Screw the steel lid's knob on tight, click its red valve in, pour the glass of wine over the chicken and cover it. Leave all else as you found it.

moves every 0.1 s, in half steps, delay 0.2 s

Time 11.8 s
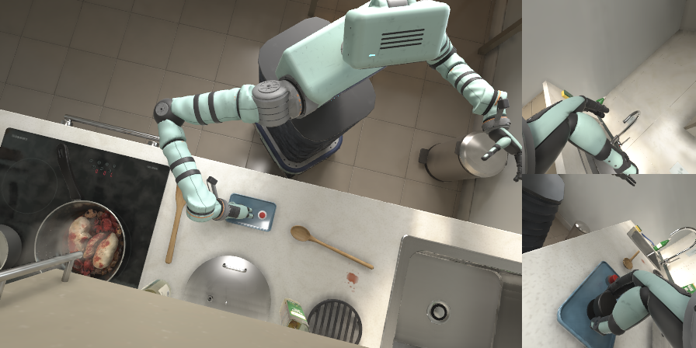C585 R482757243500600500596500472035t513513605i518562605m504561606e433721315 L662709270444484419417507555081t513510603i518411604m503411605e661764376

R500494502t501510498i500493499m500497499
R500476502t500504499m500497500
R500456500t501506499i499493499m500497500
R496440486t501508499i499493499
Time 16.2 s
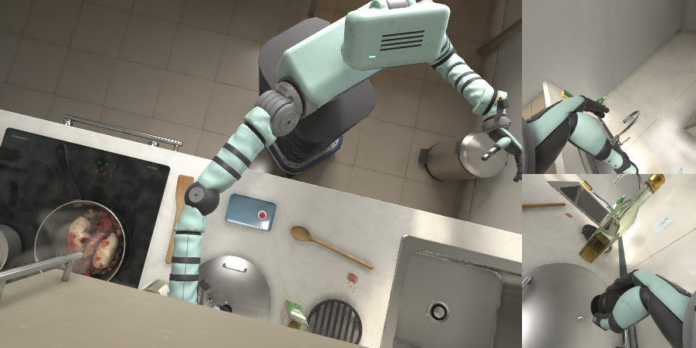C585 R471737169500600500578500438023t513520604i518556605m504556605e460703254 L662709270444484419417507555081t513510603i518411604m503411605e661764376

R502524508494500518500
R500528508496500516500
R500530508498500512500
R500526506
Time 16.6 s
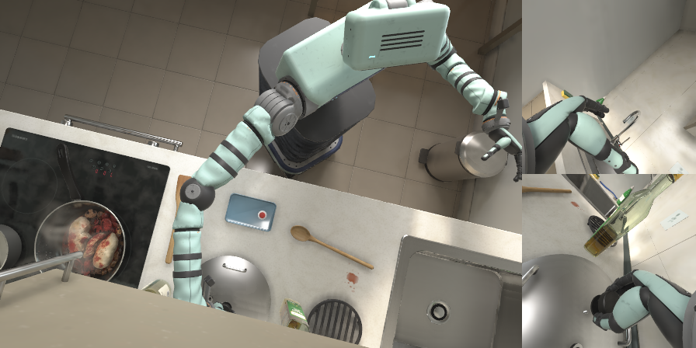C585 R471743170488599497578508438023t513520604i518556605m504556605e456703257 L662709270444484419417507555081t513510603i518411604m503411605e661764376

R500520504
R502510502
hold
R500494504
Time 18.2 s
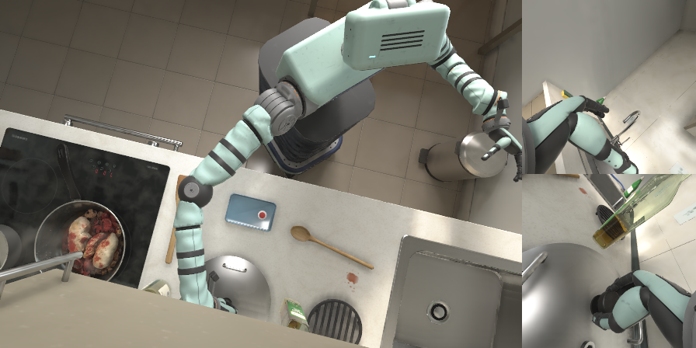C585 R471749171484599497577510437023t514520604i518556605m504556605e456705258 L662709270444484419417507555081t513510603i518411604m503411605e661764376

R502496504498538500500t500510498m500497499
R502496502500536500500t500512497i499492498m500496498
R502496502500536500500t501514497i499491498
R502496502498538500500
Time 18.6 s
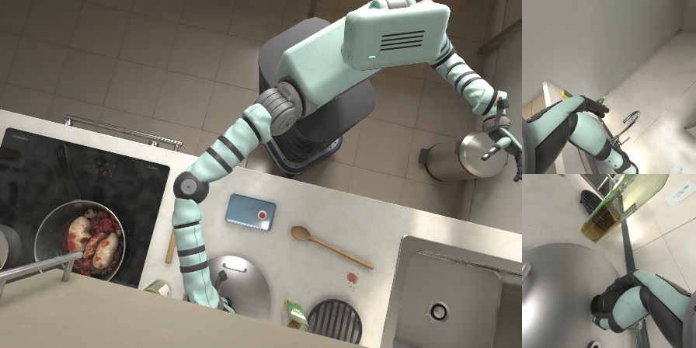C585 R471749171483599501558510419023t513520604i518556605m504556605e453700260 L662709270444484419417507555081t513510603i518411604m503411605e661764376

R502496502500538500500
R502496502500538500500m500496499
R502496502500538500500
R502496502500536500500
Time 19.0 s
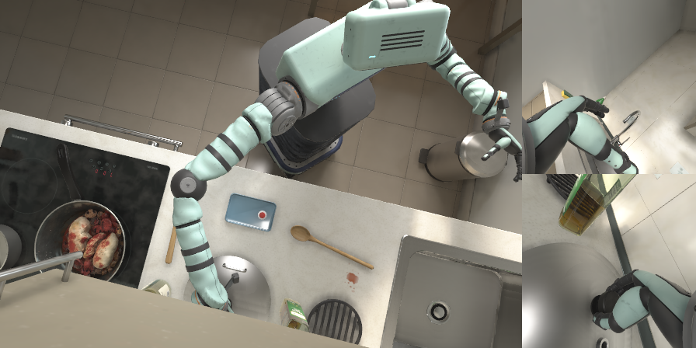C585 R471749171484599506532510406023t513520604i518556605m504555604e453697261 L662709270444484419417507555081t513510603i518411604m503411605e661764376

R502496502498536500500
R502496502498538500500
R502496500500538500500
R502496502500528500500
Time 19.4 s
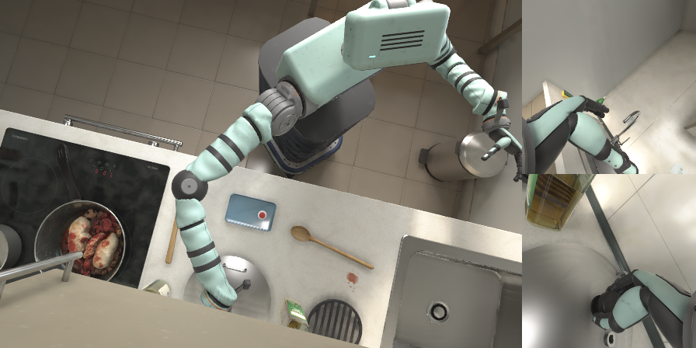C585 R471749170487599510503510401023t513520604i518556605m503555605e454697260 L662709270444484418417507555081t513510603i518411604m503411605e661764376

hold
R500496504500504502500
hold
R500496502
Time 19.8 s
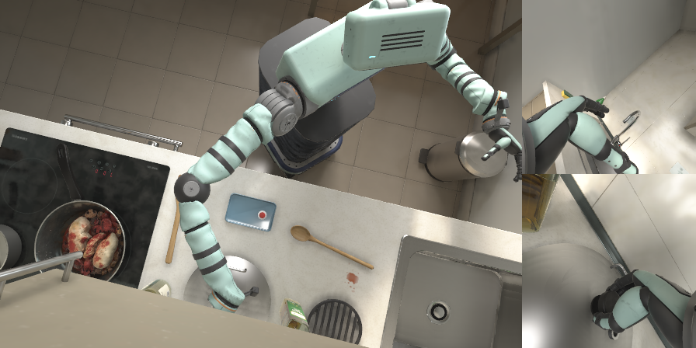C585 R472749170488599512487510401023t513520604i518556605m503555605e455698259 L662709270444484419417507555081t513510603i518411604m503411605e661764376

hold
hold
R498498502
hold
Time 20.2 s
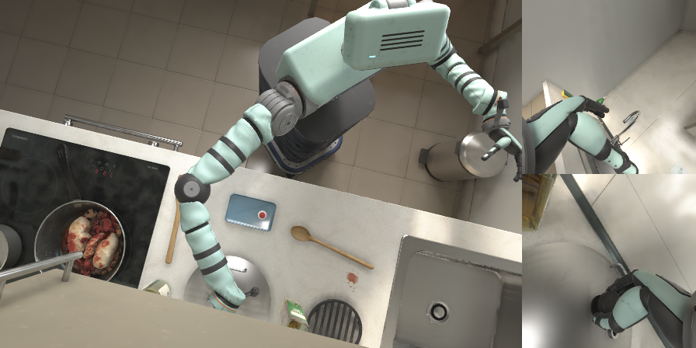C585 R472749170488599512486510402023t513520604i518556605m503555605e456698258 L662709270444484419417507555081t513510603i518411604m503411605e661764376

R498498504
R498498504
hold
Rt500514497
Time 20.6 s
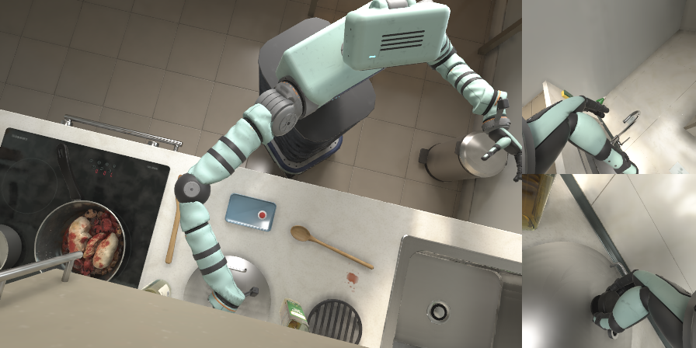C585 R471750170488599512486510401023t513520604i518556605m503555605e455698259 L662709270444484419417507555081t513510603i518411604m503411605e661764376

R500498502
hold
hold
hold
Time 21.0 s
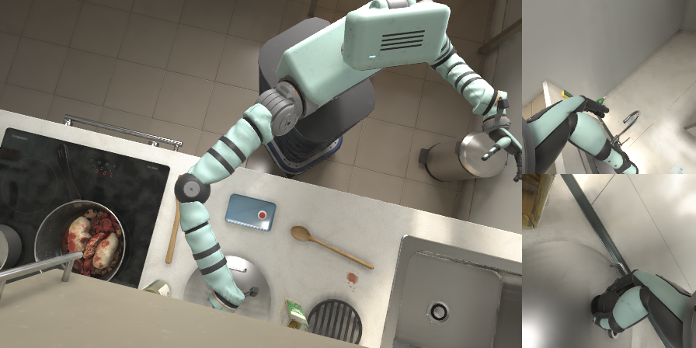C585 R471750170488599512486510401023t513520604i518556605m503555605e455698258 L662709270444484419417507555081t513510603i518411604m503411605e661764376

R500498504
hold
hold
hold
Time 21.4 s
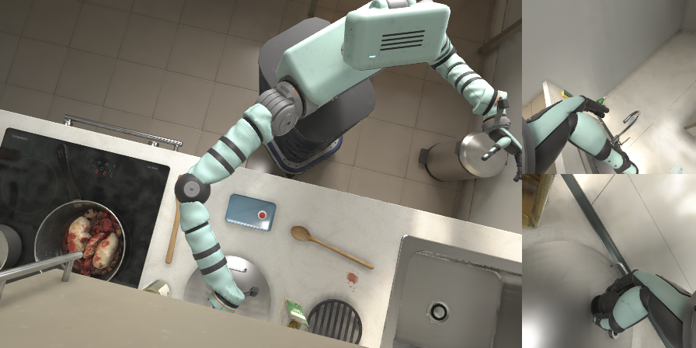C585 R471750170488599512486510401023t512520604i518556605m503555605e455698259 L662709270444484419417507555081t513510603i518411604m503411605e661764376

R500496502500508500500
R498498502500524500500
R500498502498534500500
R500496502498538500500
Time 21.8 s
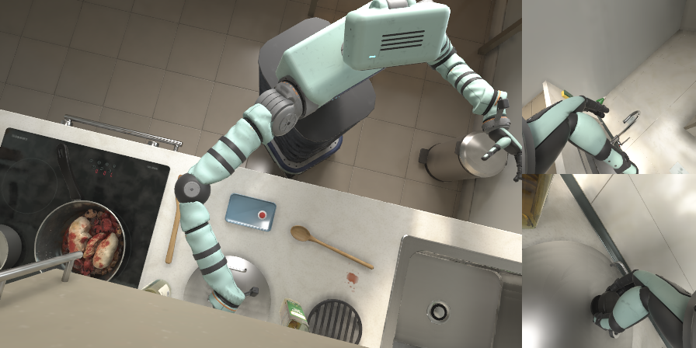C585 R471751170489599513481511402023t512520604i518556605m503555605e456699258 L662709270444484419417507555081t513510603i518411604m503411605e661764376

R500498502500538500500
R500498502500538500500
R500498502500538500500
R498498502500538500500
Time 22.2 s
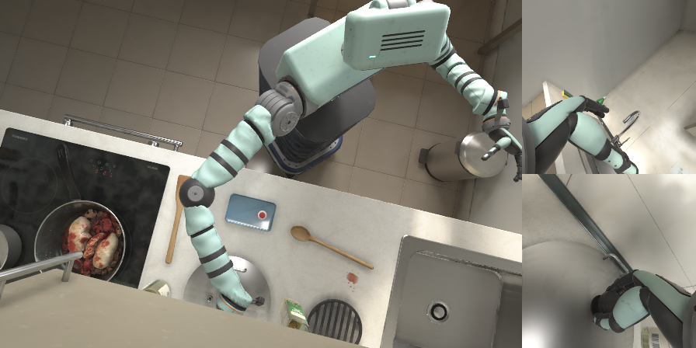C585 R471751170493599515454510412023t512520604i518556605m503555605e459701254 L662709270444484418417507555081t513510603i518411604m503411605e661764376

R500496502500538502500
R500498502500538502500
R500498502498538500500
R500500502498536500500
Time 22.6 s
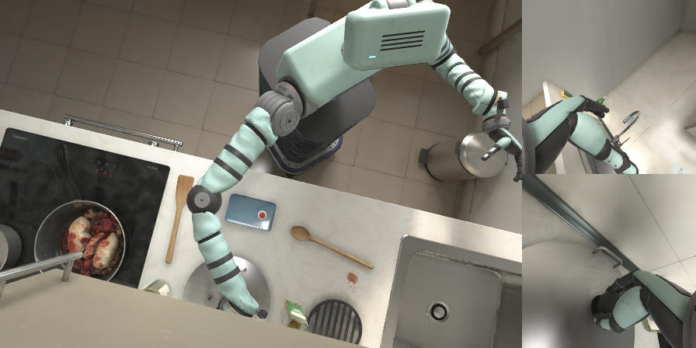C585 R471751170498599517430510430023t512520604i518556605m503555605e464704250 L662709270444484418417507555081t513510603i518411604m503411605e661764376

R500500502500528500500t503514497m500495498
hold
hold
R502500504500500500500
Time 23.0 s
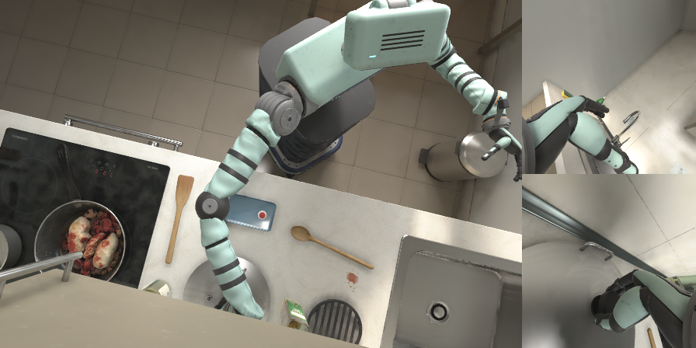C585 R471751170502599516415510448023t512520604i518556605m503555605e468705247 L662709270444484418417507555081t513510603i518411604m503411605e661764376

hold
hold
R502498502t501507498i500496499m500498499
Rt500499500i500499500m500499500
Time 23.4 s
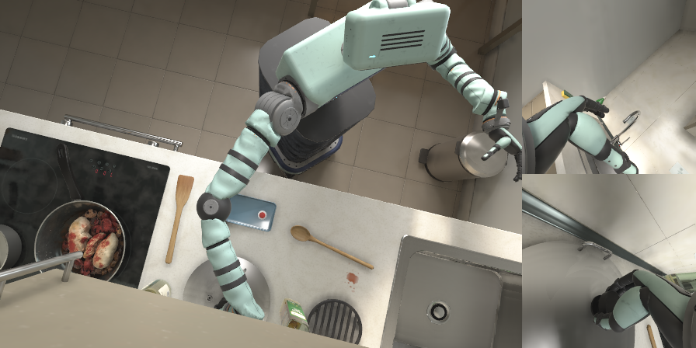C585 R471751170502599516415510449023t512520604i518556605m503555605e468705247 L662709270444484419417507555081t513510603i518411604m503411605e661764376

R504498502i500501500m500501500
R504496502t500499500i500502500m500502500
R504496504494494500500t500498500i500503500m500503500
R502496504488490500500t500497500i500503500m500503500
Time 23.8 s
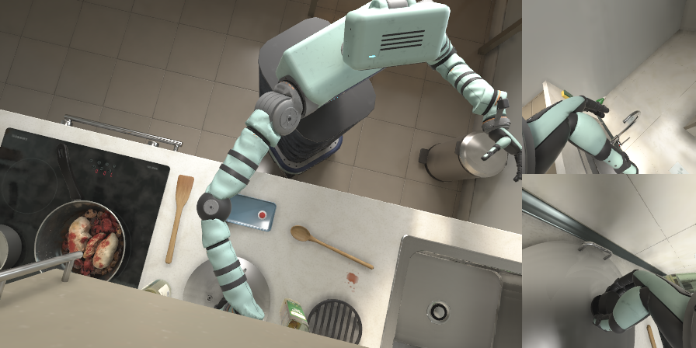C585 R471751170502599516415510448026t512518604i518556605m503556605e468705247 L662709270444484419417507555081t513510603i518411604m503411605e661764376

R500494504486488500500t501492500i500510500m500509500
R500492506486488500500t501490500i500516500m500513500
R500490506486488500500i500511500
R500488504486482500500i500505500
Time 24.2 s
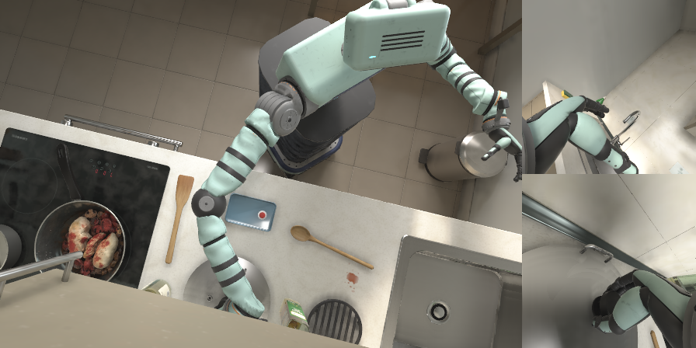C585 R471751169500600508419505442038t512513604i518564605m503563605e462703251 L662709270444484419417507555081t513510603i518411604m503411605e661764376

R500490504492454500500
R500492504498422500500i500499500
R500492504500406498500
R500492502502404498500
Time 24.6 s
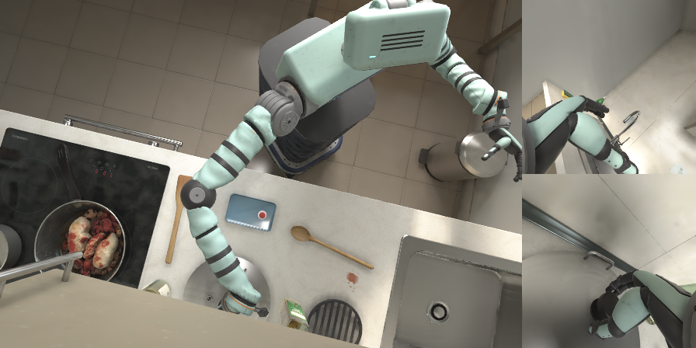C585 R471750170499600501438500421052t513507604i518572605m503571605e455697259 L662709270444484419417507555081t513510603i518411604m503411605e661764376

R500492502500404500500
R500492502500404498500
R498490500500406498500
R498492500500404498500
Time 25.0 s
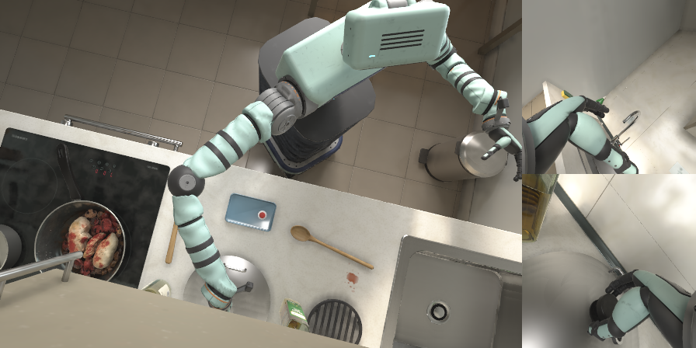C585 R472750170499600501507501400052t513507604i518571605m503572605e452693263 L662709270444484419417507555081t513510603i518411604m503411605e661764376

R496494502500404498500
R498496502500412498500
R504498504500444498500
hold
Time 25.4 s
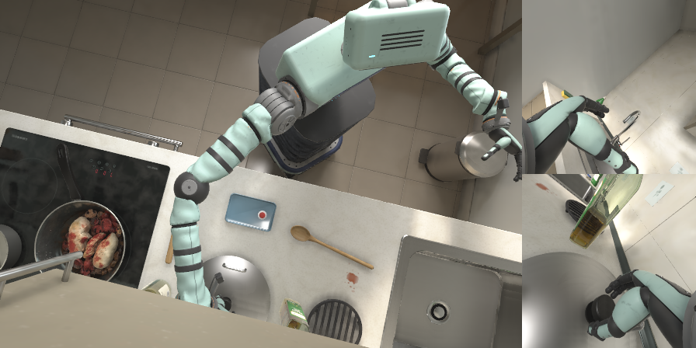C585 R471748169499600500572500430052t513507604i518571605m503572605e459707255 L662709270444484419417507555081t513510603i518411604m503411605e661764376

hold
R500494506
hold
hold
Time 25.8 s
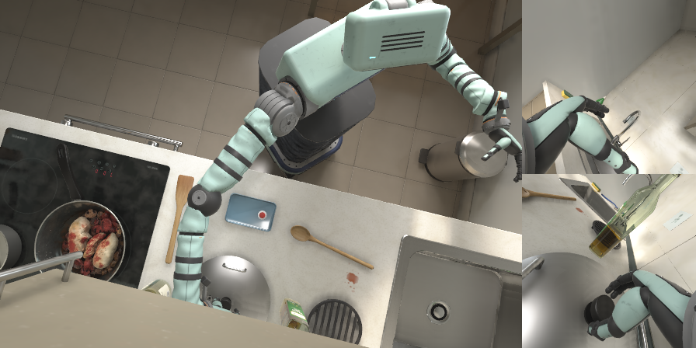C585 R471748170500600500582500443052t513507604i518571605m503572605e461708253 L662709270444484419417507555081t513510603i518411604m503411605e661764376

R500498502
hold
hold
R500496504500502500500t500503500i500497500m500497500
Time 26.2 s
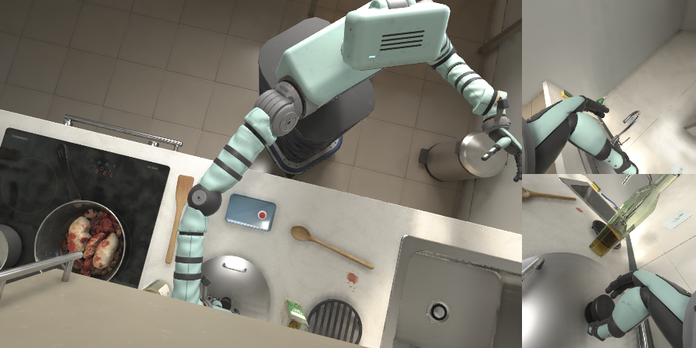C585 R471749169500600500582500443052t513507604i518571605m503572605e461708252 L662709270444484419417507555081t513510603i518411604m503411605e661764376

R500496504500504500500t500505500i500494500m500495500
R502494504500504500500t500505500
R502494504500506500500t500505500i500495500m500495500
R502494502500506500500t500504500i500495500m500495500
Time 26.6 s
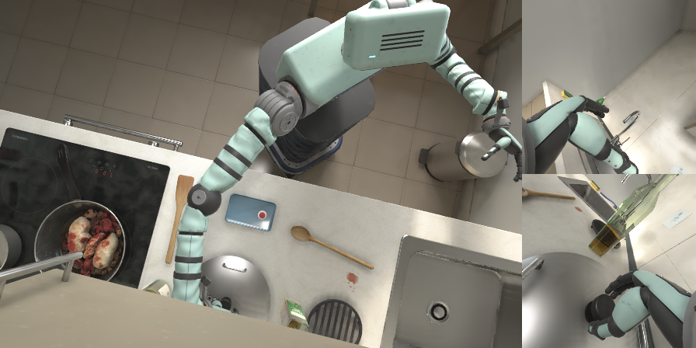C585 R471749170500600500581500441045t513510604i518567605m503568605e461708253 L662709270444484419417507555081t513510603i518411604m503411605e661764376

R500494502500504500500t500499500i500495500
R502494502498506500500i500496500m500496500
R502494504498508500500i500496500m500496500
R500494504500518500500i500496500m500496500
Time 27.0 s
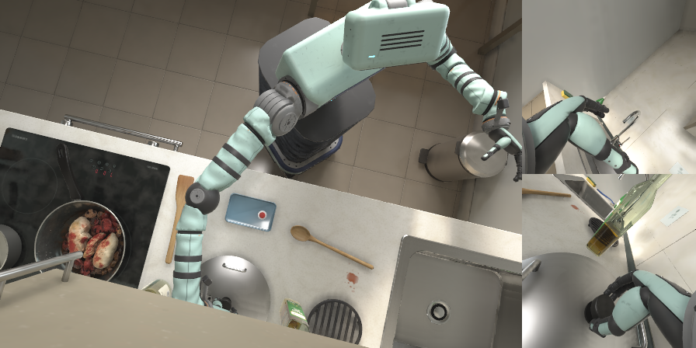C585 R471748169500600500578500438039t512511605i518562605m503563605e459707254 L662709270444484419417507555081t513510603i518411604m503411605e661764376

R500496502500534500500i500496500m500496500
R498496502500560502500i500501500m500496500
R498498502500584502500m500496500
R498500504498594500500t501506500i500497500m501500500
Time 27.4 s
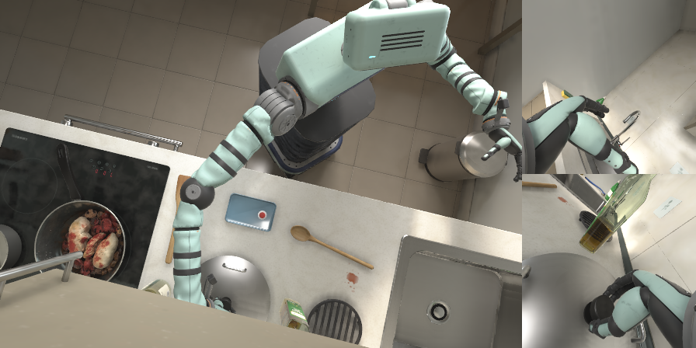C585 R471748169499600500563501422037t512509604i518558605m503558605e454702260 L662709270444484419417507555081t513510603i518411604m503411605e661764376

R498500504498596498500t501514499i500491499m500497499
R498498504498598498500t502521497i500487497m500494498
R498498504498598500500t502520496i499486496m500492497
R498498502498598502500t503521495i499484495m501489496
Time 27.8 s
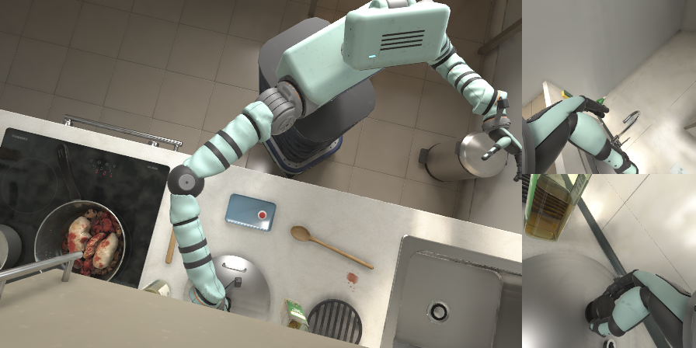C585 R471749169500600501497501400034t512513605i518558606m503559605e453693263 L662709270444483418417507555081t513510603i518411604m503411605e661764376

R498498502498600502500m501489497
R498498504500600502500m500490497
R498498504500598502500
R500498504500598502500
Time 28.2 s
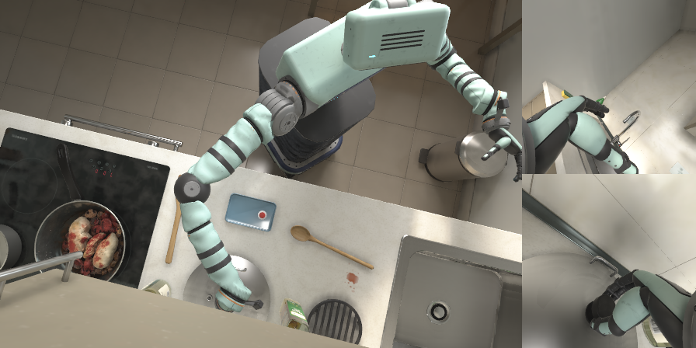C585 R470749169501600500428501430033t512513604i518558605m504558605e459701254 L662709270444484418417507555081t513510603i518411604m503411605e661764376

R502498506500590502500
R504496504500554502500
R504496504502518502500
R502496504502504502500
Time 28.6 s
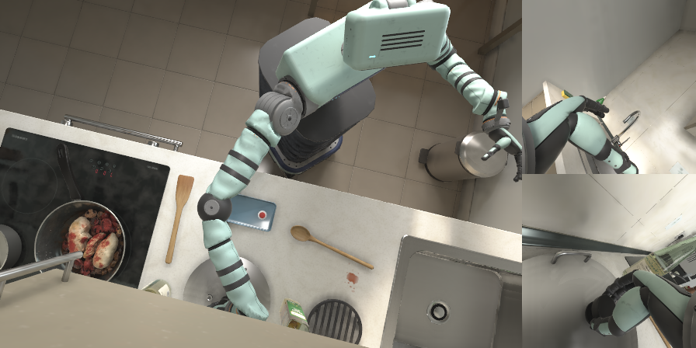C585 R470749170501600500400501490032t512513604i518557605m503558605e472706244 L662709270444484418417507555081t513510603i518411604m503411605e661764376

hold
hold
R502494504500498500500t502517497i499489497m501494498
R502490504500494500500t501506499i500496499m500498499
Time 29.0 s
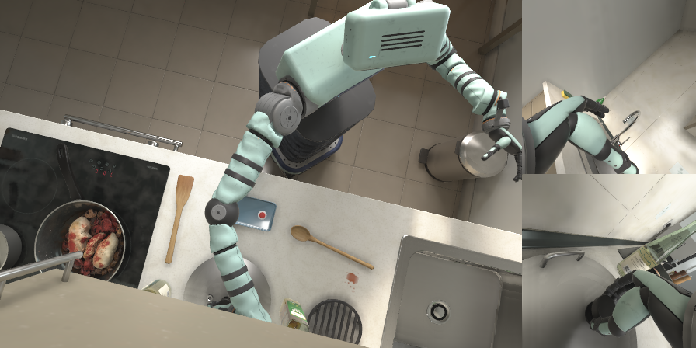C585 R470749170500600501400500494032t512512604i518557605m503558605e473706244 L662709270444484418417507555081t513510603i518411604m503411605e661764376

R502490504500492500500t500499500i500501500m500501500
R500492504498486500500t499499500i500501500m500501500
R500492502498452500500t499498500i500502500m500502500e460484527
R502492502500416500500t499498500i500502500m500502500
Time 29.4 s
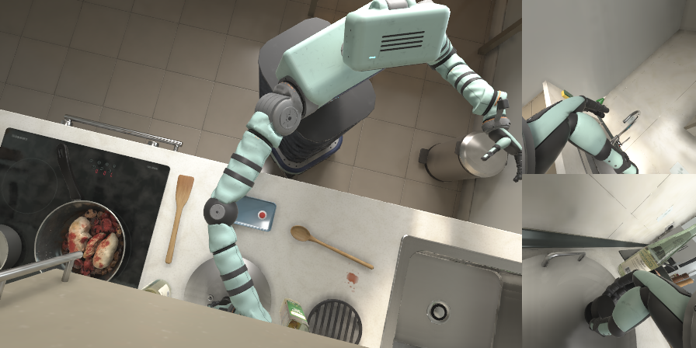C585 R470748170500600501401500489036t513511604i518559606m503559605e471706245 L662709270444484419417507555081t513510603i518411604m503411605e661764376

R502494502500398500500t500495500i500507500m500507500
R502494502500394500500t500496500i500509500m500509500
R504496502502394498500t500499500
R504496502502394498500t500503500
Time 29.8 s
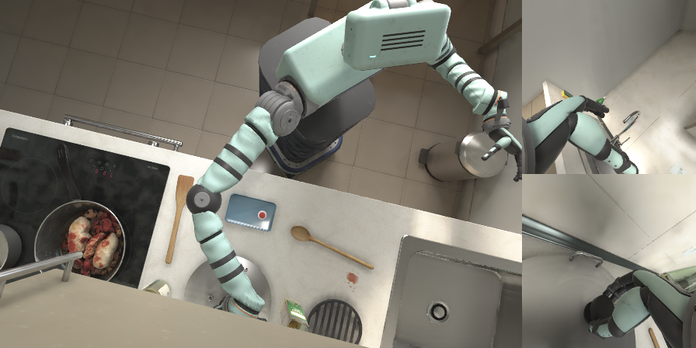C585 R470748170499600501427500432044t512507604i518564606m503564605e457698257 L662709271444483419417507555081t513510603i518411604m503411605e661764376

R504496502500394498500
R504494502500396498500
R500494502498396498500
R498494502498396496500
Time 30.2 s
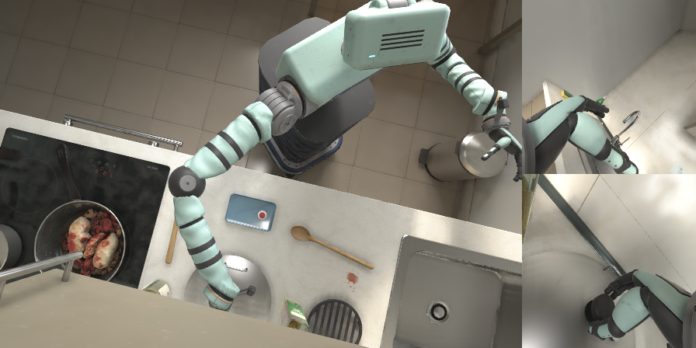C585 R471748170499600502499502400048t512509604i518569606m503569605e452693263 L662709270444484419417507555081t513510603i518411604m503411605e661764376

R498496502500396498500
R500498504500402498500
R506498506500440498500
R508498506502478500500
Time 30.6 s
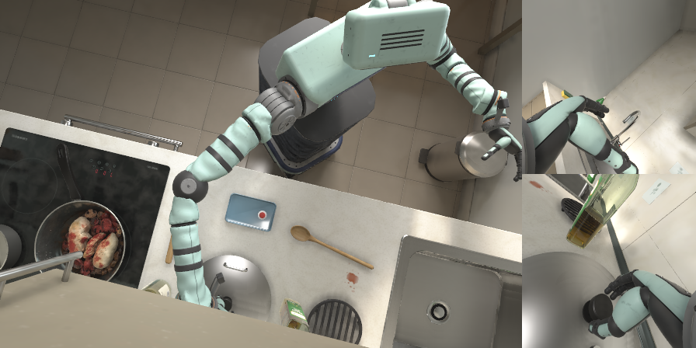C585 R471748169499600500570500429047t513509604i518569606m503569605e458706255 L662709270444484419417507555081t513510603i518411604m503411605e661764376

Rm501500500
R500496506500500500500
hold
hold
